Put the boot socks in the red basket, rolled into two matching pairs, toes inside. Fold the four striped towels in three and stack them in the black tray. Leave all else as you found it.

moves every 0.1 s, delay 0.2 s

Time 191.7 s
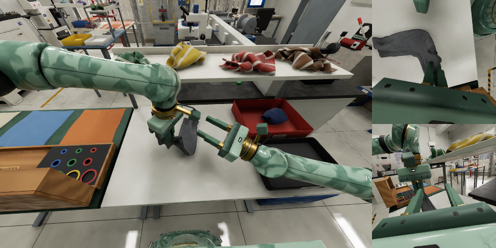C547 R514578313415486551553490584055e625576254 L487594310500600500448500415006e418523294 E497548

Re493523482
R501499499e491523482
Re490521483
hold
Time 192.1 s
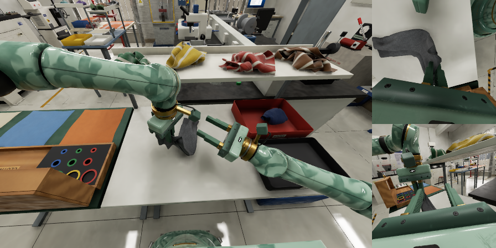C547 R514577313415486551553490584055e622585247 L487594310500600500448500415006e418523294 E497548

hold
hold
Re497505497
Re493512492
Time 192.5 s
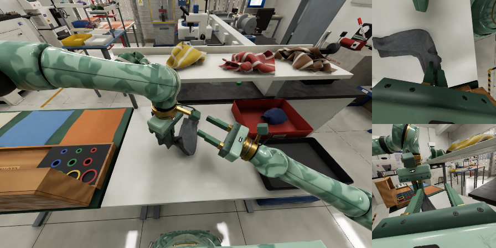C547 R514578313415486551553490584055e621588245 L487594310500600500448500415006e418523294 E497548

Re490516488
Re486519485
Re480524481
Re474528478
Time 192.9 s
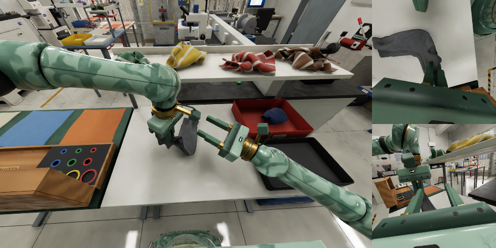C547 R514577313415486551553490584055e618592242 L487593310500600500448500415006e418523294 E497548

Re470528478
R501499500510502494500e478519485
R501499500528505483500
R500500500541507475500
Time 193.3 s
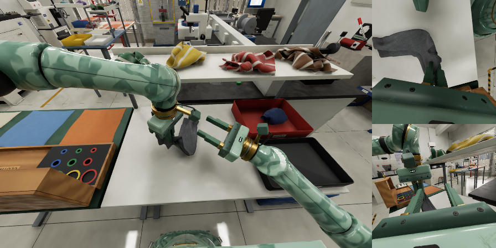C547 R514577313415486551553484583055e606604232 L487594310500600500448500415006e418523294 E497548

R500500500545508473500
R500500499546508473500
R500499499546508473500
R500499500545508473500
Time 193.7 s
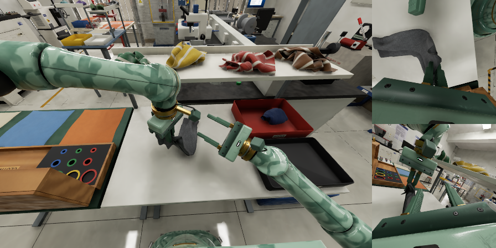C547 R514577313415486551545429555055e609602234 L487593310500600500448500415006e418523294 E497548

R500500500545508473500
R499500499546508473500e504496503
R500500499546508472500
R500499499546508472500e503497502
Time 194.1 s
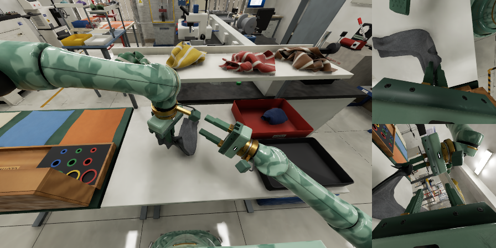C547 R514578313415486551511401492055e613599237 L487593310500600500448500415006e418523294 E497548

R500499500545508473500e501500501
R500499500545508473500e498503499
R500499499545508473500e500499501
R500499499546507472500e499501499
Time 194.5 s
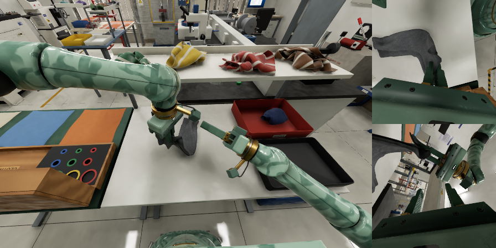C547 R514577313416486552471431434055e614597237 L487593310500600500448500415006e418523294 E497548

R500500499546507472500
R500500500546508473500e501499501
R499500500545508473500e498502499
R499499500546508473500e499500500
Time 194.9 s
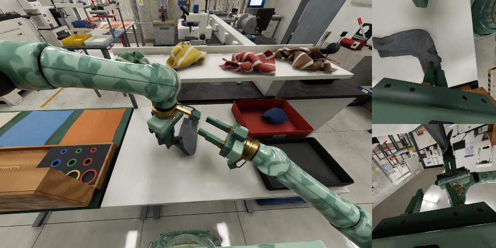C547 R515577313415486551448501414055e614598237 L487593310500600500448500415006e418523294 E497548

R500499499546508473500e499501499
R500500499546508472500e501500500
R500500499545508472500e499502499
R500499500545508473500e500499500
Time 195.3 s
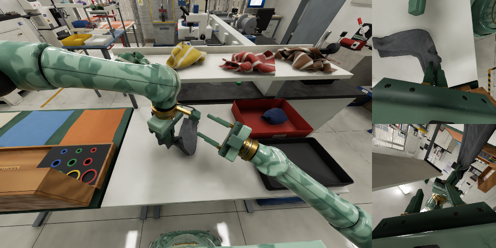C547 R514577313415486551455571446055e613598237 L487594310500600500448500415006e418523294 E497548

R500499500545507473500
R500500500545508473500
R500500500545508472500e517479516
R500500499545508472500
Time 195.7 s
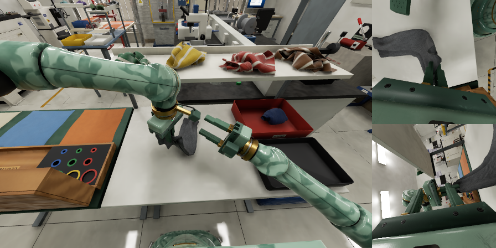C547 R514578314415486552494598517055e615596239 L487594310500600500448500415006e418523294 E497548

R500499499546507473500
R500499499545507473500
R500499500545508473500
R500500500545508473500
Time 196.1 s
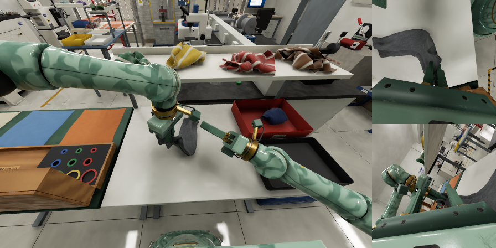C547 R514578314415486551529569567055e619591243 L487594310500600500448500415006e418523294 E497548

R500500499545508473500
R500500499535506479500
R500499500517503489500
hold
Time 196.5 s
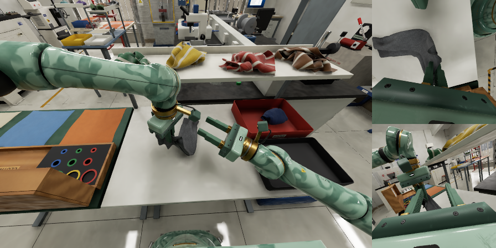C547 R514578313416486552552500585055e619590243 L487594310500600500448500415006e418523294 E497548

hold
R500500499
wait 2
L502496501
L504492503500500501500
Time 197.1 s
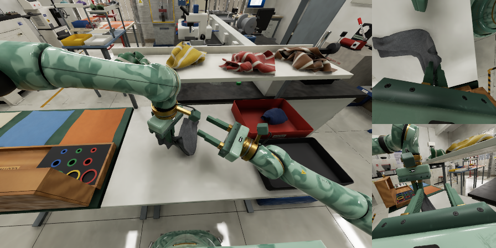C547 R515578314415486552553490584055e619590243 L487594310500600500448500415006e418523294 E497548

L508486506501500502500
L511480509502500502500
L513476510502500503500
L513476511501500503500
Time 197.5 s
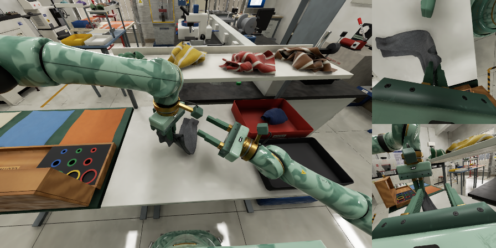C547 R515578314415486552553490584055e619590243 L489589312499600501448500415006e422519294 E497548

L513476511502500503500
L513476511502500502500
L513476511502499502500
L512477510501499502500
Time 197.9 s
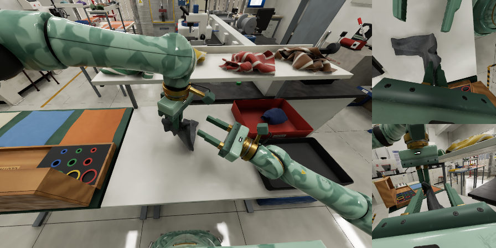C547 R514578314415486552553490584055e619590243 L494581317495600503448500415006e428514294 E497548

L509483507501500502500
L506489505
L502495502501500501500
hold
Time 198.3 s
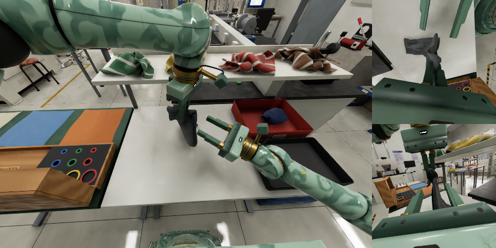C547 R514578314415486552553490584055e619590243 L499572321492600505448500414006e436510293 E497548

hold
hold
hold
hold
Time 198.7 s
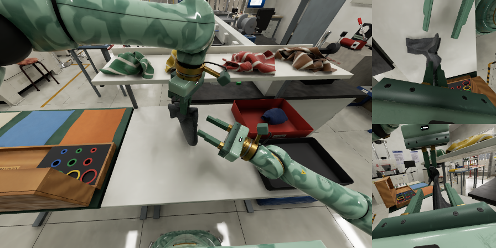C547 R515578314415486552553490584055e619590243 L500570321491599506448500415006e437509293 E497548

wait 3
L503500498
L506500496
L511501493
L515502491
L518502489
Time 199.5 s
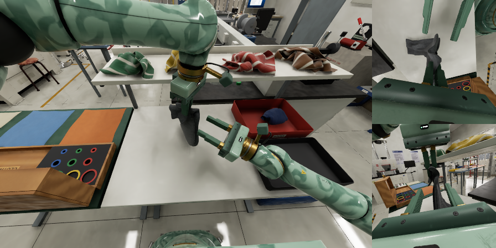C547 R515578314415486552553490584055e619590243 L501571320491599506448500415006e438509293 E497548

L519502489
L520502489
L520502489
L519502489
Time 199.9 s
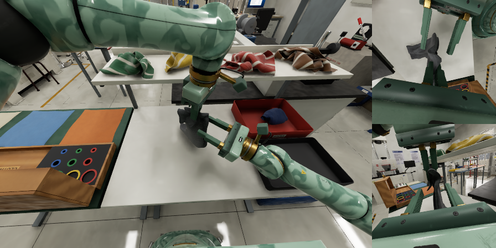C547 R515578314415486552553490584055e619590243 L510572316491599506448500414006e446509292 E497548

L517502491
L513502493
L509501495
hold
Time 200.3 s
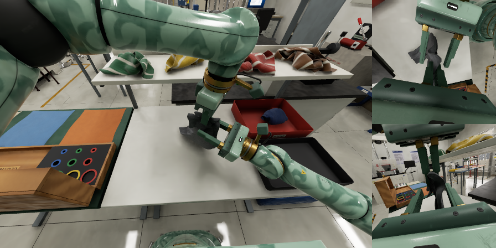C547 R514578314415486552553490584055e619590243 L517573312491599506448500414006e451509292 E497548

hold
hold
hold
hold
R500499499500500500460
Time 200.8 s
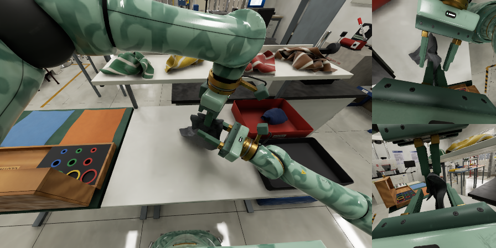C547 R515578314415486552553490584055e619590243 L518573311491599506448500415006e453509292 E497548

R500499499500500500460
R500500500500500500460
R499500500500500500480
hold
hold
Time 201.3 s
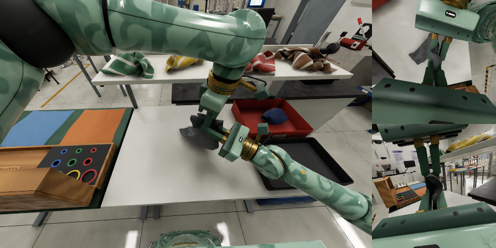C547 R515578314415486552553490584012e620590243 L518573311491599505448500415006e453509292 E497548

R499499498
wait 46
L501499501
L501498501501500499514
hold
L501495501500500499524
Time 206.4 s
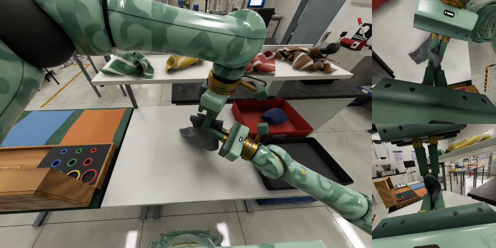C547 R515578314416486552553490584006e620590243 L518573311491599505448499415006e453509292 E497548

L500492499500500500500
L500488499500500500505
L499483499
L496482501500499499507
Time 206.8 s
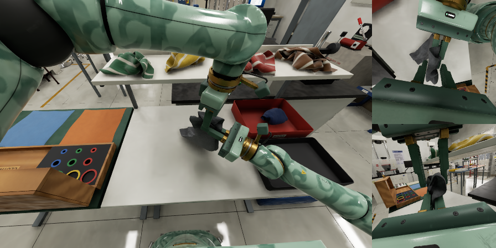C547 R514578313415486552553490584006e619590243 L518571311491599505448500415033e453509291 E497548

L492485503499499497500
L486492504497499495509
L479500506495498492500
L475505508494498490510
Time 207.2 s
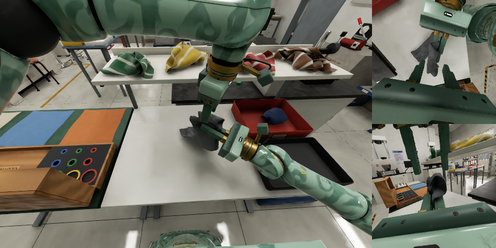C547 R514578314415486552553490584006e619590243 L517565312493600505449501414044e450506290 E497548

L472506508494498490500
L472506508494497490510
L472507508494497489500
L473507508494498490508
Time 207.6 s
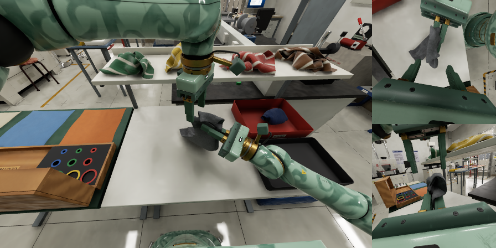C547 R515578313415486552553490584006e620590243 L506566315508600496451500413074e431512293 E497548

L474506508494498490500e467516497
L478505506495498492503
L484504504497498494500
L491502502498499497500
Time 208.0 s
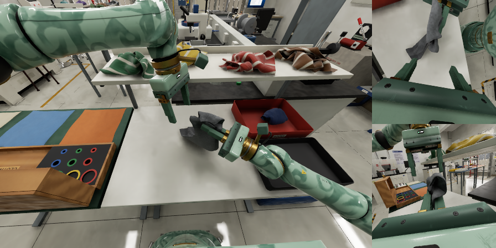C547 R515577313415486552553490584006e620590243 L496569319522597489454500411081e419518293 E497548

L497500501
L500500500500500500500
hold
hold
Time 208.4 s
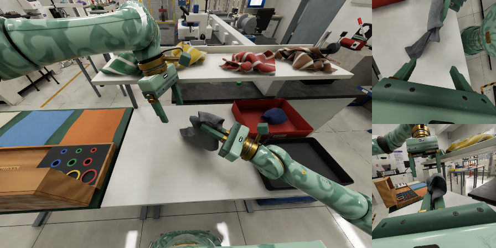C547 R515577313415486552553490584006e619590243 L491570320528595486456500410084e413521292 E497548

hold
R500500499487498508500
R500500499473495517500
R500499499467494520500
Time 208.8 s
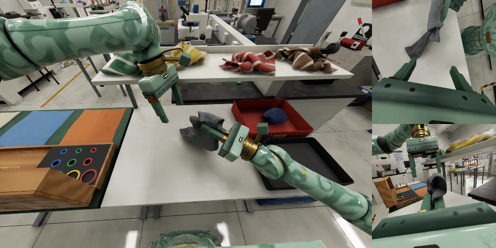C547 R515577313416486552552498585006e619590243 L491570320528595486456500410084e413521292 E497548

R500499500466494520500
R500499500466494520500
R500499500467494521500
R500500499467495520500
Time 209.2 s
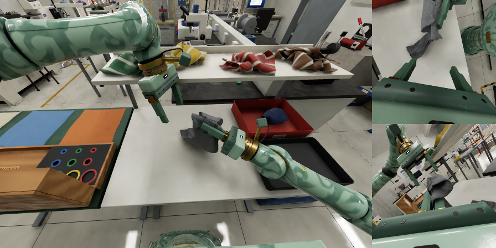C547 R515577313415487551540547579005e620590243 L491570320528595486456500410084e413521292 E497548

R500500499466494520500
R499499499467494520500
R500499500467494520500
R500500499467495520500
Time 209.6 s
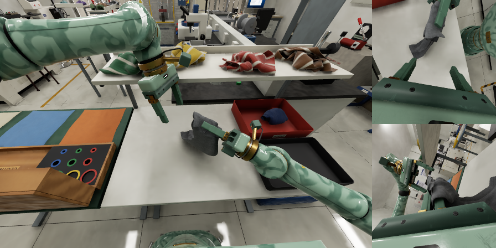C547 R515577313415486551514587547005e620590243 L491570320528595486456500410084e413521292 E497548

R500500499467495520500e498503498
R500499499467494520500
R500499500467494520500e489515490
R500499500466494521500e478529479
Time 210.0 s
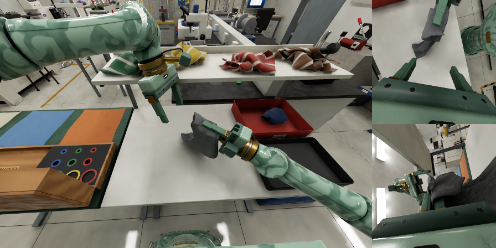C547 R515578313415486552484599500005e619591242 L491570320528595486456500410084e413521292 E497548

R500500499467495521500e480523481
R500500499467495520500
R500500500467494520500e492509494
R500500500466494520500
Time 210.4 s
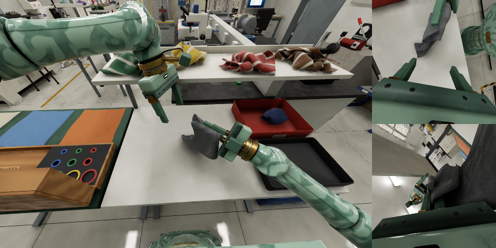C547 R514578313415486551459578453005e613598237 L491570320528595486456500410084e413522292 E497548

R500499500467494520500
R501499499467494520500e490508493
R501499499466494520500 L500499499
R500499500466495520500
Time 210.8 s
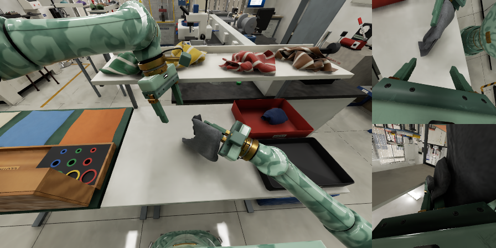C547 R514577313415486551447525419005e609602234 L491570320528595486456500410084e413521292 E497548

R499500500468495519500
R500500500480497512500
R500500499492499505500
R500499499
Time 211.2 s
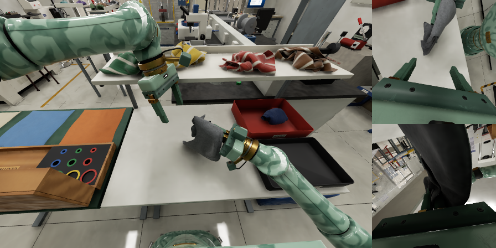C547 R514577313415486551452479415005e606604232 L491570320528595486456500410084e413521292 E497548

hold
hold
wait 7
R500500500486497509500
R500500500471495517500
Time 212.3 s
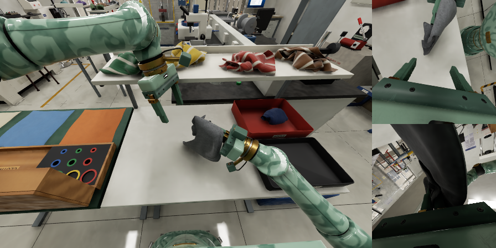C547 R514577313415486552452476416005e606605232 L491570320528595486456500410084e413521292 E497548

R500499499464494521500
R500499499464494522500
R500500499464494522500
R500500500465494522500
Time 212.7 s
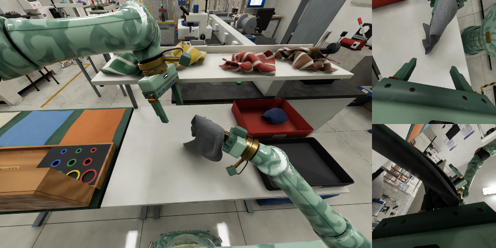C547 R514577313415486551465441427005e603607231 L491570320528595486456500410084e413521292 E497548

R500499500465494522500
R500499500464493521500
R500500499464493521500
R501500499464494521500
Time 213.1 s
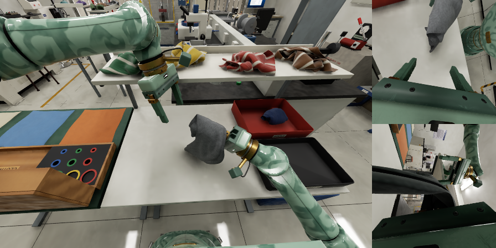C547 R514577313416485552496406466005e597610228 L491570320528595486456500410084e413521292 E497548

R500500499464494522500
R500499500464494522500
R500499500464494522500
R500499500465494521500
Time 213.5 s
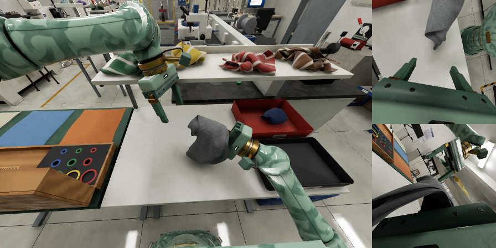C547 R515577313415486551527405519005e592613226 L491570320528595486456500410084e413521292 E497548

R500500499465494521500
R500500499464494521500
R500499500464493522500
R500499500464493522500e480505497
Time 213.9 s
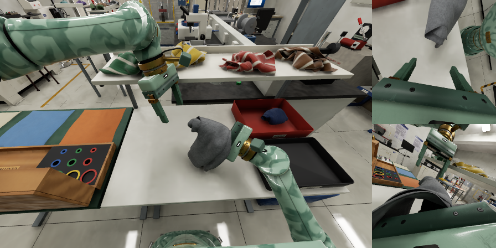C547 R514577313416486552549440563005e586615224 L491570320528595486456500410084e413521292 E497548

R500499500464494521500
R500500499464494521500
R500500499465494522500
R500500500465494522500
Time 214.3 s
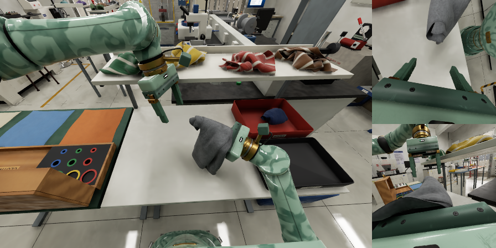C547 R515577314415487552552505586005e577617222 L491570320528595486456500410084e413521292 E497548

R500499500464494521500
R500499499464493521500
R500499499464494522500
R500500500467494520500e476502499
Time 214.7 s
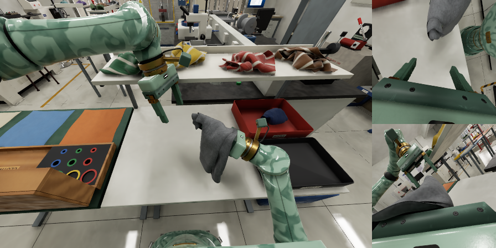C547 R515578313416486552537555575005e571618221 L491570320528595486456500410084e413521292 E497548

R500500500479496513500
hold
hold
R500499499500500500500
